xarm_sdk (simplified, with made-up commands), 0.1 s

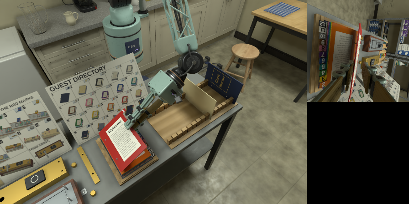R 892 -424 1001, -1 -85 -53, 0 -53 85, 25. Base. Camera 1310 -580 1618, -56 36 -74, 57 82 -4
arm.set_servo_cartesian([891.9, -423.5, 1001.2, 121.8, 0.2, -0.3])
arm.set_gripper_position(119)
base.move(0.0, 0.0, 0.0)

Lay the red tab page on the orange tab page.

arm.set_servo_cartesian([891.9, -423.6, 1001.0, 121.9, 0.2, -0.3])
arm.set_gripper_position(149)
